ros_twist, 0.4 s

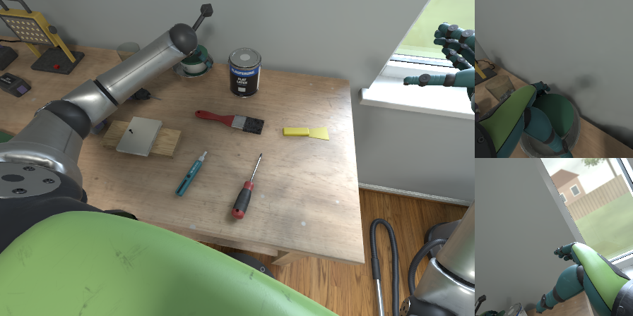R 603 -117 1172, 26 95 -20, 91 -17 38, 96, tips 15 -12 123, 21 106 124, 4 106 125, -13 107 122, -28 104 102. L 656 473 947, 49 -9 -87, -29 -95 -7, 96, tips 14 23 117, 21 -121 114, 4 -113 121, -13 -114 118, -28 -110 98. Camera 109 31 1434, 44 23 -87, 46 -89 0

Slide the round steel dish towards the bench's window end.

right_twist: {linear: {x: 0.000, y: 0.000, z: 0.000}, angular: {x: 0.00, y: 0.00, z: 0.00}}
right_gripper: {position: 0.096}
right_thumb: {thumb_x: 0.000, thumb_y: 0.000, thumb_z: 0.000}
right_index: {index_x: 0.000, index_y: 0.000, index_z: 0.000}
right_middle: {middle_x: 0.000, middle_y: 0.000, middle_z: 0.000}
right_ring: {ring_x: 0.000, ring_y: 0.000, ring_z: 0.000}
right_little: {little_x: 0.000, little_y: 0.000, little_z: 0.000}
left_twist: {linear: {x: -0.012, y: 0.003, z: 0.104}, angular: {x: 0.00, y: 0.00, z: 0.00}}
left_gripper: {position: 0.096}
left_thumb: {thumb_x: 0.007, thumb_y: -0.010, thumb_z: 0.004}
left_index: {index_x: 0.000, index_y: 0.018, index_z: 0.012}
left_middle: {middle_x: 0.000, middle_y: 0.000, middle_z: 0.000}
left_ring: {ring_x: 0.000, ring_y: 0.003, ring_z: 0.002}
left_little: {little_x: 0.000, little_y: 0.000, little_z: 0.000}
